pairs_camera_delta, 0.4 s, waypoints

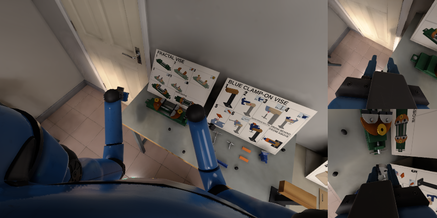R 168 56 771, 19 18 97, 40 -91 9, 29. L -255 -92 875, -7 -16 98, 97 24 11, 34. Base. Camera 1716, 0 -54 -84

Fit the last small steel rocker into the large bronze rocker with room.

R: position x=-107 y=-41 z=+42 rotation rx=-10.5 ry=-8.2 rz=-50.0 grip=-10 | L: position x=+0 y=-1 z=+0 rotation rx=-0.2 ry=+0.3 rz=+0.0 | base forward=+0 left=+1 turn_left=+0.0
